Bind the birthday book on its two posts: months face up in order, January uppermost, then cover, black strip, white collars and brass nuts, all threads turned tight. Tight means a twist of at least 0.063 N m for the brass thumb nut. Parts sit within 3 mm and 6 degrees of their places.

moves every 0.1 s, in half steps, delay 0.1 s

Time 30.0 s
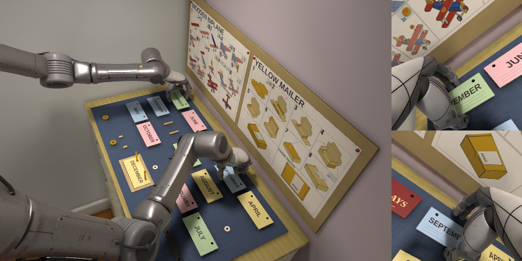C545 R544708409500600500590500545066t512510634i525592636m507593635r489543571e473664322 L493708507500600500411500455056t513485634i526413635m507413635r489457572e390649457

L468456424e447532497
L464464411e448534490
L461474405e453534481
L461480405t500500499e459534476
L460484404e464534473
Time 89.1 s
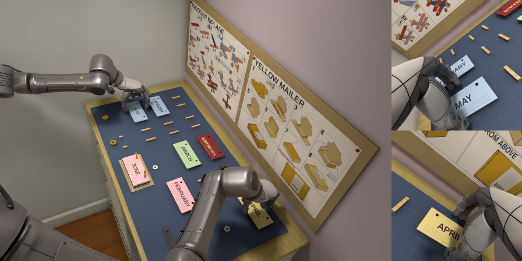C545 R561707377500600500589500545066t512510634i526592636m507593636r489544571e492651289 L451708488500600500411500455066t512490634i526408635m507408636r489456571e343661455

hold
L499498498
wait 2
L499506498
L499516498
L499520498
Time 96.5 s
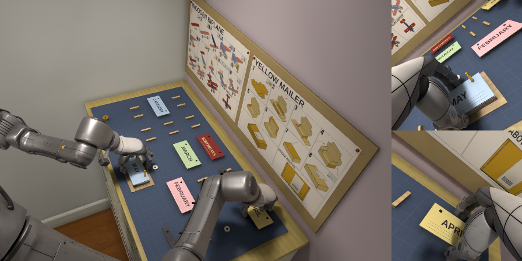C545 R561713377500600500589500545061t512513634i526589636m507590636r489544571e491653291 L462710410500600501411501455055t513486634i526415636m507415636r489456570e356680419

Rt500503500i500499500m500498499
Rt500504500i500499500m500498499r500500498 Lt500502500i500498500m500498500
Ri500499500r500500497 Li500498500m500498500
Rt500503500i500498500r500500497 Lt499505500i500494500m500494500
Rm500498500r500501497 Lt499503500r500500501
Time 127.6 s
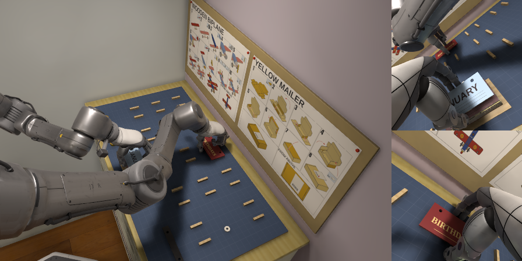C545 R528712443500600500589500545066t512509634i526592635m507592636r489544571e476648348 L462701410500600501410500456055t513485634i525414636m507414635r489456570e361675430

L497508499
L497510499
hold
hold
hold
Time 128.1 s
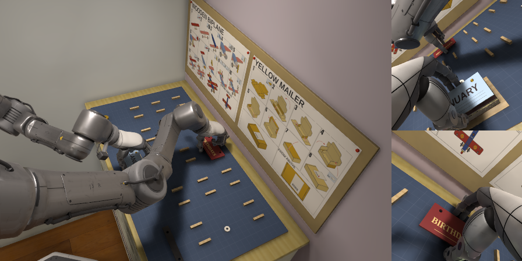C545 R528712443500600500589500545066t512509634i526592635m507592636r489544571e476648348 L462703410500600501410500456055t513485634i525414636m507414635r489456570e360676430

L499506498
L500512500
L499516498
L499516498
L499512498
L499508498
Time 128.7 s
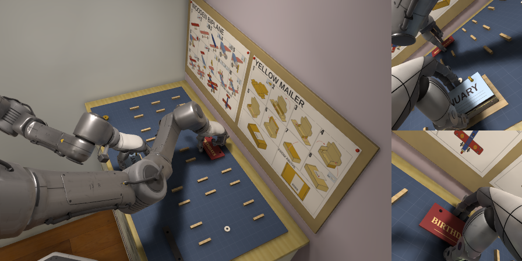C545 R528712443500600500589500545066t512509634i526592635m507592636r489544571e476648348 L462706410500600501410500456055t513485634i525414636m507414635r489456570e359676429

hold
hold
hold
Rt501503500i500496500m500496500 Lt500499500i501500500m500501500
Rt501505500i500495500m500495500 Lt500499500i500499500m500501500
Lt500501500m500499500
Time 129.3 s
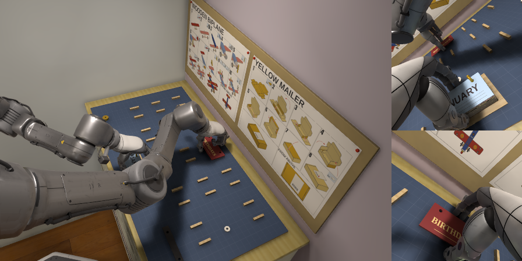C545 R528712443500600500589500545063t512511634i526590635m507590636r489544571e476648348 L462707410500600501410500456055t513485634i526414636m507414635r489456570e359676429

hold
Rt500504499i500498500m500498499r500500498 Lt500502500i500499500m500498500
Rt500499500i500499500m500499500r500499500 Lt500502500i500498500m500498500
Rt500503500i500498500m500497500r500500499 Lt499504500i500495500m500495500
Rm500498500r500500498 Lr500500501
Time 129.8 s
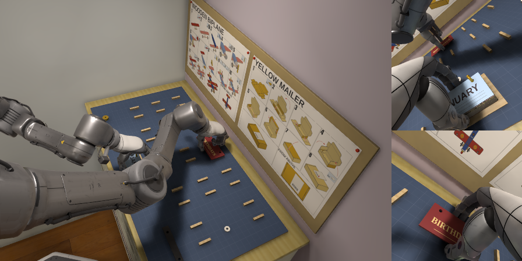C545 R528712443500600500589500545056t513514634i526587635m507586635r489543571e476648348 L462707410500600501410500456059t512487634i525412636m507412635r489456570e359676429

Rt500503500i500498500m500498500
Rr500500498
Rt500502500 L498492501
Ri500499500 L497480504
Rt500501500r500500501 L496466518
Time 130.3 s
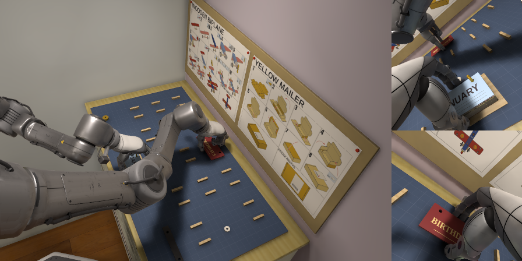C545 R528712443500600500589500545055t513515634i526585635m507585636r489544568e476648348 L462706410500600501410500456066t512490634i525408636m507408635r489456571e359676429

L494456541e503484537
L490456565e496476554
Rr500500501 L486460588
L485468599
L485478604
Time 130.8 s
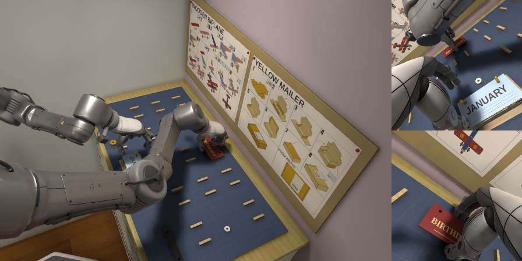C545 R528712444500600500589500545055t513514634i526585635m507585636r489544569e476648348 L460696426500600501410500456066t512490634i525408636m507408635r489456571e355670442

L483486605
L483490605500498500500e465460556
Rm500499500 L485496599e469462549
L487502589e473468540
L489510568
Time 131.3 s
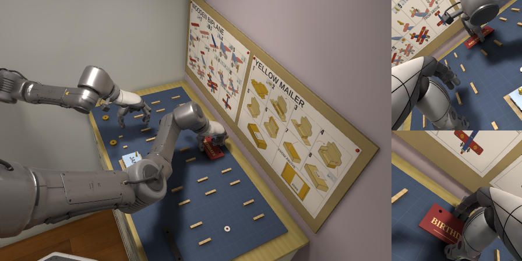C545 R527712444500600500589500545055t513514634i526585635m507585636r489544569e476648348 L456694454499600500410500455066t512490634i525408636m507408635r489456571e346661455

L492512542
L495510521
hold
hold
hold
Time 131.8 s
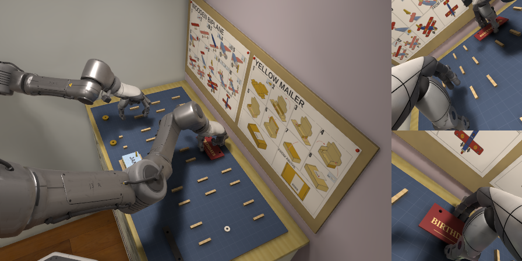C545 R528712443500600500589500545055t513514634i526585635m507585636r489544569e476648348 L454697463500600500411500455066t512490634i525408636m507408635r489456571e344659457

hold
L499498498
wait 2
R498494496
R498490496
R495482494
R489474492
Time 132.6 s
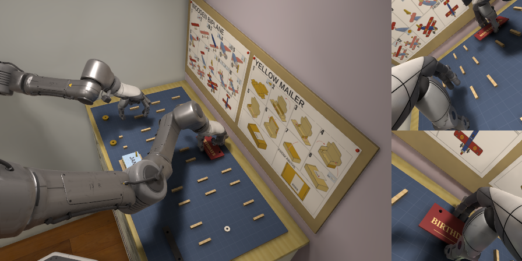C545 R527711443500600500589500545055t513514634i526585635m507585636r489544569e476648347 L454697463500600500411500455066t512490634i525408636m507408635r489456571e344659457

R480470488
R468468485
R457468481
R450470476e500516473
R443474475e498518474
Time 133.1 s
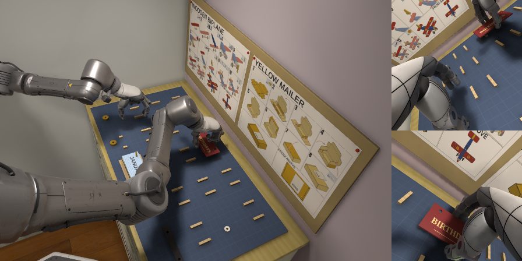C545 R520704440500600501589499545055t513514634i526585635m507585636r489544569e477653340 L454697463500600500411500455066t512490634i525408636m507408635r489456571e344659457

R439478472
R439482472
R439484472
R437486473
R436488472498500501500
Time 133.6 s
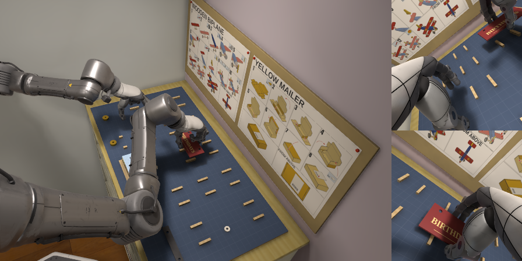C545 R504699433500600501589499545055t513514634i526585635m507585636r489544569e473660332 L454697463500600500411500455066t512490634i525408636m507408635r489456571e344659457

R436490472e483518484
R436494472
R436496472
R436496472
R439498472
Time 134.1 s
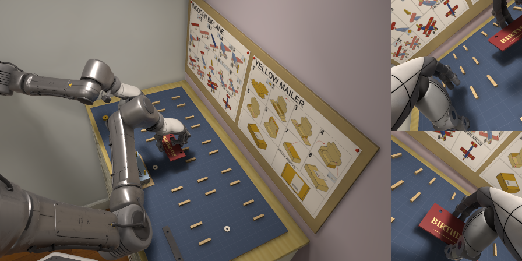C545 R486697425500600501589499545055t513514634i526585635m507585636r489544569e467666327 L454697463500600500411500455066t512490634i525408636m507408635r489456571e344659457

R445500476
R453504479e485512492
R462506483
R474506488
R484508490
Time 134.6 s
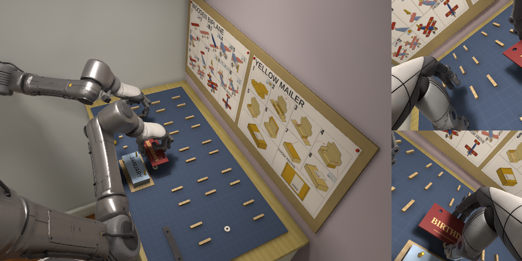C545 R475698421500600500589499545055t513514634i526585635m507585636r489544569e462670324 L454697463500600500411500455066t512490634i525408636m507408635r489456571e344659457

R492506493
hold
hold
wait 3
Lt499502500i499497500m500505498
Lt498508501i496490501m499523489
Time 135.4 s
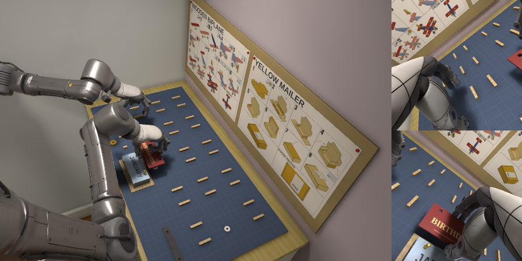C545 R474699420500600500589500545055t513514634i526585635m507585636r489544569e461670323 L454697463500600500411500455066t512490634i525408636m507408635r489456571e344659457

Lt498515500i494485500m499537470
Lt497516499i493486499m500535455
Lt499511498i495490498m502520464
Lm501507482
Lm500502492
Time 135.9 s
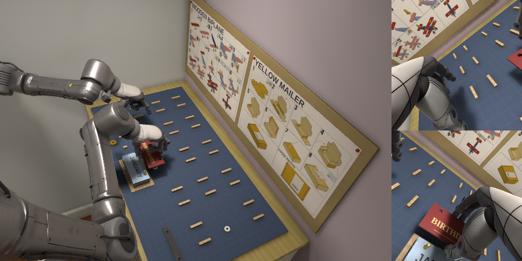C545 R474699420500600500589500545055t513514634i526585635m507585636r489544569e461670323 L454697463500600500411500455072t509509633i517388635m506452587r489456571e344659457

Lt500501500m500500494
R498498496 Lt501496501i500502501
R492498493 Lt501492501i499505501
R484498486 Lt502490501i500508501
R472498476 Lt502490500i500509500
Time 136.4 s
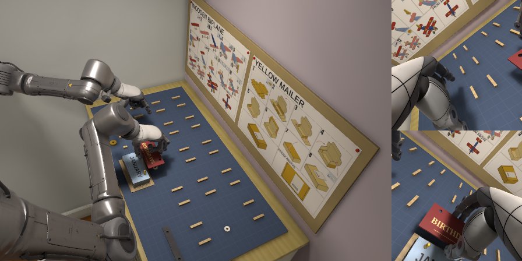C545 R473699419500600500590500545055t513514634i526585635m507585636r489544569e461671322 L454697463500600500411500455065t510504634i516392635m506453580r489456571e344659457

R463498467 Lt502491500i500510500
R459500463e486512476 Lt502491497i500510499
R460502464e488510477 Lt502491493i500510495
R469504473 Lt503490490i500510492
R480506483498498501500 Lt503490491i500509490
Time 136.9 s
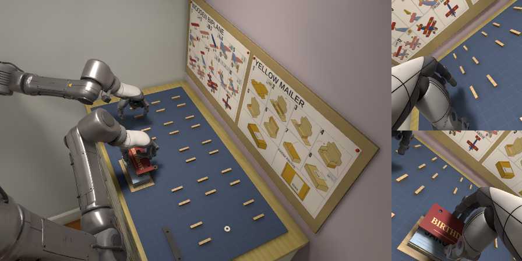C545 R463699411500600501589499545055t513514634i526585635m507585636r489544569e457674316 L454696463500600500411500455040t513487629i517410632m506453580r489456571e344659457

R489508492 Lt502490495i500509493
R498506496 Lt502492498i501509497
R499508498 Li501510499
R501508497 Li501505500
R498506496 Lt500497500i500504500
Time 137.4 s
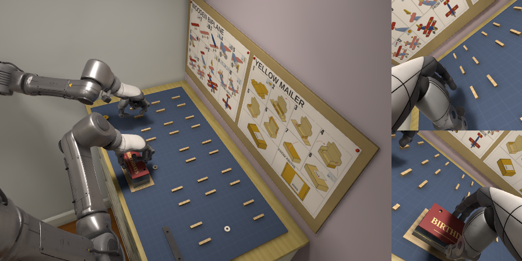C545 R462702410500600500589500545055t513514634i526585635m507585636r489544569e456675315 L454697463500600500411500455020t515475622i517425624m506453580r489456571e344659457

Lt501496500
Lt499502499i500504499m500500499
Lt500499500i500501500m501500500
R501496497 Lt500499500
R501494497 Lm500500501
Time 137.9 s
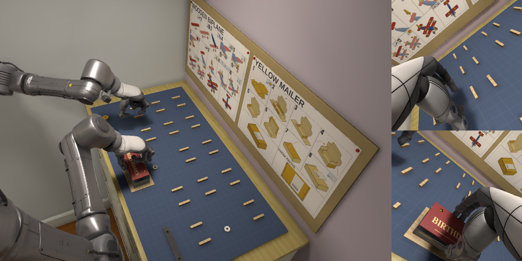C545 R461702410500600500589500545055t513514634i526585635m507585636r489544569e456675315 L454697463500600500411500455016t516473622i518428624m507453580r489456571e344659457

R501492497
R499496498 Lt500499500
R499500498
hold
R501500497
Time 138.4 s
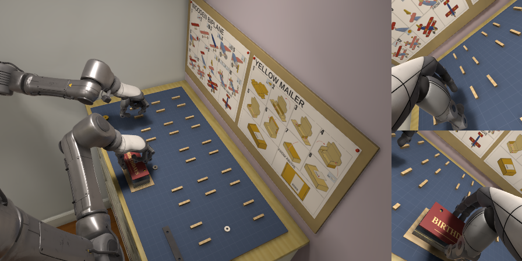C545 R462702410500600500589500545055t513514634i526585635m507585636r489544569e456675315 L454697463500600500411500455014t516471622i518428624m507453580r489456571e344659457

R501500497
R501500497
R499500498
R497500499
R499500498
R500500496
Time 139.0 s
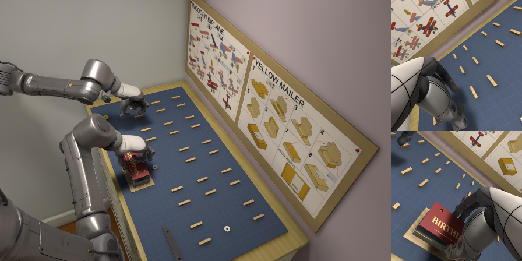C545 R462702411500600500589500545055t513514634i526585635m507585636r489544569e455675315 L454697463500600500411500455014t516471622i518428624m507453580r489456571e344659457

R500500496
hold
hold
R499506498496500500500
R500512500493502499500
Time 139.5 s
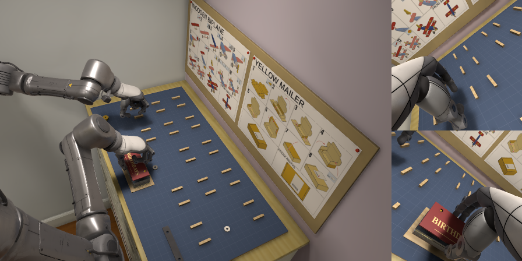C545 R462703410500600498589501545055t513514634i526585635m507585636r489544569e455675315 L454697463500600500411500455014t516471622i518428624m507453580r489456571e344659457

R500516500
R499516498498500501500
R500510496
hold
hold
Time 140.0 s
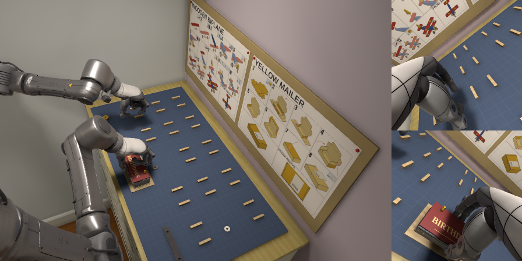C545 R462706410500600496589502545055t513514634i526585635m507585636r489544569e455675316 L454697463500600500411500455014t516471622i518428624m507453580r489456571e344659457

hold
R499500498
hold
Rt500501500
Rt500501500m500501500
Rt500499500i500501500
Rm500501500
R499498498t500498500i500502500m500501500
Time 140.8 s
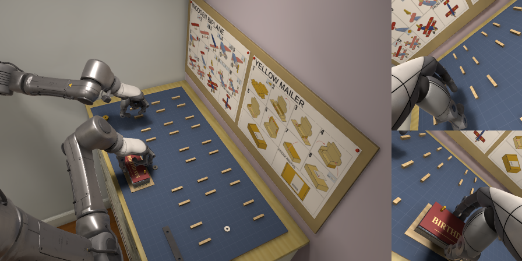C545 R462706411500600496589502545057t512513634i526586635m507586636r489544569e455675316 L454697463500600500411500455014t516471622i518428624m507453580r489456571e344659457

Rt500498500i500502500m500502500
R502492495t499495500i500506500m500506500
R504484489t499497500r500500501
R512478474
R523476453r500500502e522498464
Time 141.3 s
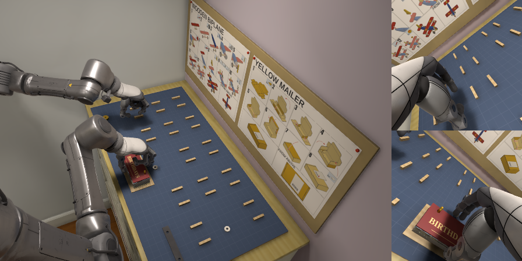C545 R464703407500600496589502545066t512510634i526592635m507592636r489544570e455675314 L454697463500600500411500455014t516471622i518428624m507453580r489456571e344659457

R535478431502502499500r500500501e528498441
R543484416e526496422
R547490407e524494410
R547496407500502500500e522490406
R547500407502502499500e519486403
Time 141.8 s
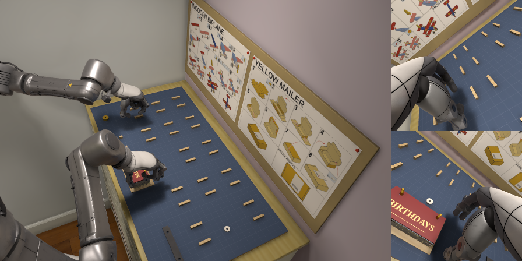C545 R474700387500600497590501544067t512509634i526592635m507592636r489544571e462674293 L454697463500600500411500455014t516471622i518428624m507453580r489456571e344659457

R549502406502502499500e517480400
R547506407e512476400
R547508407500502500500e508470400
R548510409502504499500e506464401
R548512409
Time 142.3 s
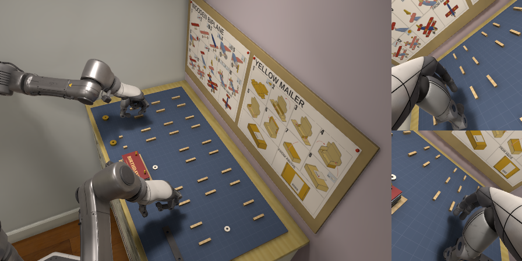C545 R488702363500600499591500542067t512509634i526592635m507592636r489544571e465666265 L454696463500600500411500455014t516471622i518428624m507453580r489456571e344659457

R545514412502502499500
R539516422
R528516441
R517516462500502500500e501478466
R509510482 L500498500499500498500
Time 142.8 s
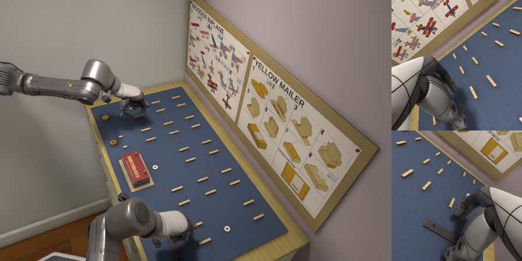C545 R497706346500600500591500541067t512509634i526592635m507592636r489544571e464657247 L454696462500600500411500455014t516471622i518428624m507453580r489456571e344659457

R503504492
R499500498 L497500499
hold
hold
hold
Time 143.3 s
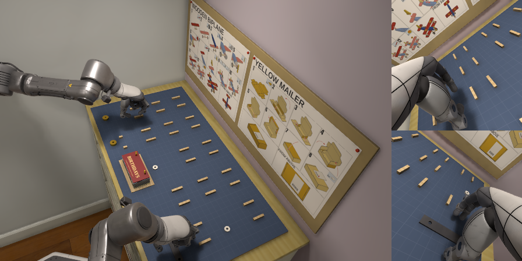C545 R498707345500600500591500541067t512509634i526592635m507592636r489544571e464657246 L454697462500600500411500455014t516471622i518428624m507453580r489456571e344659457

hold
R499500503
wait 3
Ri500501500m500499499
Rt499496500i497506501m499487496
Rt498489501i494513501m498468480
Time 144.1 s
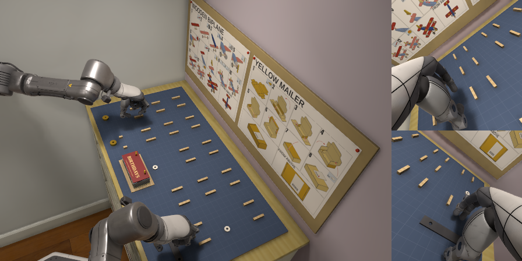C545 R498707345500600500591500541067t511507634i524597636m506583632r489544571e464657247 L454697462500600500411500455014t516471622i518428624m507453580r489456571e344659457

Rt497483500i493514500m499462461
Rt498486498i494512498m501472458
Rm501488471
Ri498503499
Rm501498493
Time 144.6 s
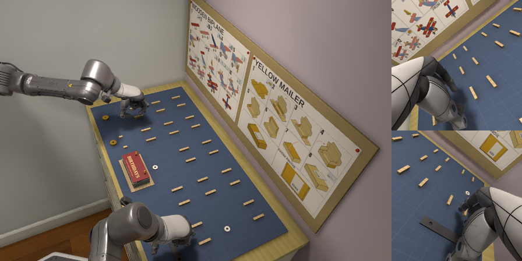C545 R498707345500600500591500541073t509491633i517612634m506547584r489544571e464657247 L454697462500600500411500455014t516471622i518428624m507453580r489456571e344659457

Rt500499500m500500495
Rt501506501i500497501
Rt502510501i500493501m500500499
R497500499t502512501i500490501
Rt502511500i500490500
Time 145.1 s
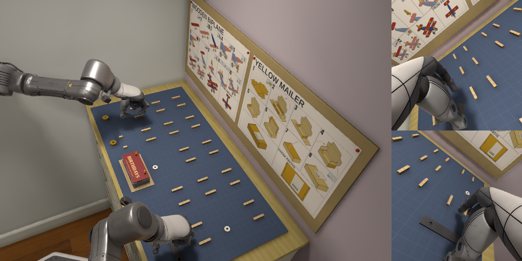C545 R498707345500600500591500541059t510500634i516604636m507547580r489544571e464657247 L454697462500600500411500455014t516471622i518428624m507453580r489456571e344659457

Rt502510497i500491500
Rt503510493i500490496
Rt503510491i500490493
Rt503510491i500490490
Rt502510495i500491492
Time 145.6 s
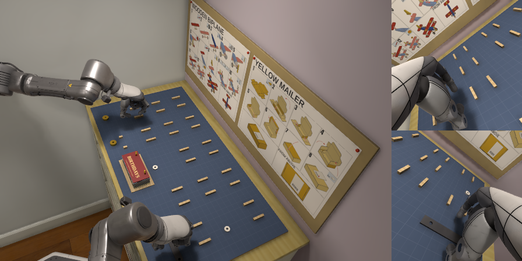C545 R498708345500600500591500541033t514517625i517586628m507547580r489544571e464657247 L454697462500600500411500455014t516471622i518428624m507453580r489456571e344659457

Rt501508497i500491495
Rt501505499i501490498
Ri501494500
Rt500502500i500496500
Rt500503500i500498500
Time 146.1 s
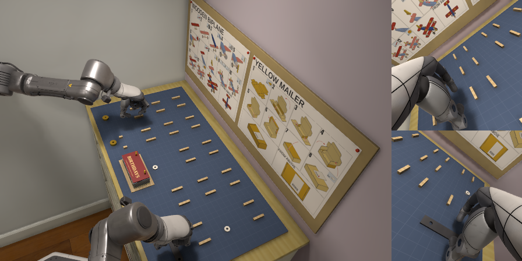C545 R498708345500600500591500541019t516526622i517574624m507547580r489544571e464657247 L454697462500600500411500455014t516471622i518428624m507453580r489456571e344659457

Rt499501500i501492498m500500499r500500499
Ri500499500m500501500r500500501
Rt500502500i500499500r500500501
R500500500t500502500i499503501m500500501
R498502501
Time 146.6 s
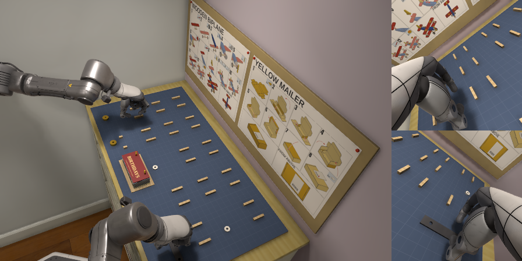C545 R498708345500600500591500541016t516528622i518572624m507547580r489544572e464657247 L454697462500600500411500455014t516471622i518428624m507453580r489456571e344659457

R497504499i500501500
R497504499
R497504499
R498506501
R497508499
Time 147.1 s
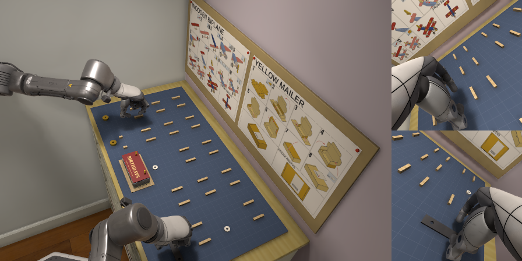C545 R498709346500600500591500541015t516528622i518573624m507547581r489544572e463658247 L454697462500600500411500455014t516471622i518428624m507453580r489456571e344659457

R499508498
R499508498
R498506501
R498506501
R498506501
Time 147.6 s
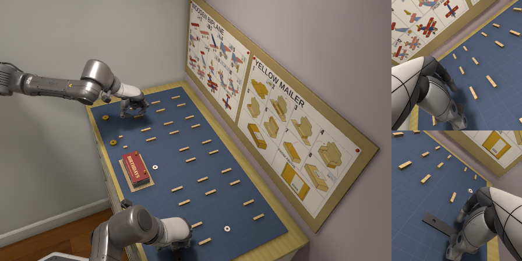C545 R498712346500600500591500541015t516528622i518573624m507547581r489544572e463658247 L454697462500600500411500455014t516471622i518428624m507453580r489456571e344659457

R497504499
R497504499
hold
R497502499
hold
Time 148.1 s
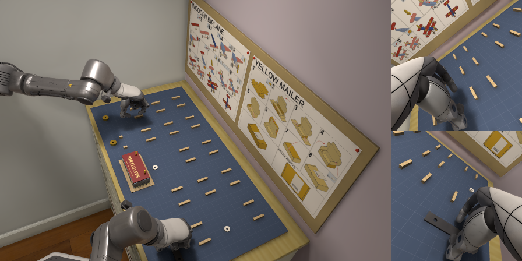C545 R498713346500600500591500541015t516528622i518573624m507547581r489544572e462659247 L454697462500600500411500455014t516471622i518428624m507453580r489456571e344659457

R499504498
R499510498
R497514499
R498512501
hold
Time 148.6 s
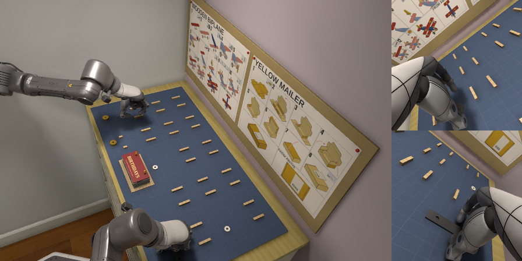C545 R498716346500600500591500541015t516528622i518572623m507547581r489544572e461660248 L454697462500600500411500455014t516471622i518428624m507453580r489456571e344659457

R499502498
hold
R497500499
hold
Rt500503500i500497500
Rt501504500i501496500
Rt501505500
Rt500504500i500496500
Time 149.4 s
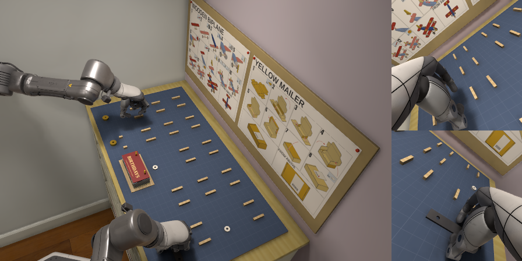C545 R498716346500600500591500541010t517532622i518570623m507547581r489544572e461660248 L454697462500600500411500455014t516471622i518428624m507453580r489456571e344659457

Rt501504500i500496500
Rt501504500
Rt501504500i501496500
Rt500504501i500496501
Rt500501500i499500500r500500499
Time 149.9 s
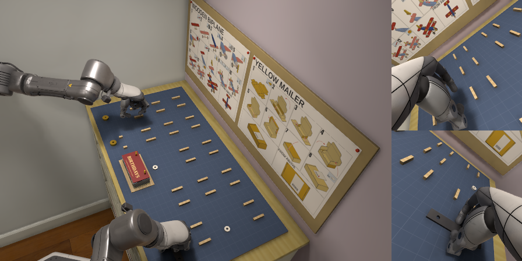C545 R498716346500600500591500541004t517537622i519566623m507547581r489544572e461660248 L454697462500600500411500455014t516471622i518428624m507453580r489456571e344659457

Rt500503498i500497498m500500498r500500498
Rt501504498i501496498m500500496r500500497
Rt501505498i501495498r500500497
R499492498m500500497r500500497
R498480501m500500497r500500497
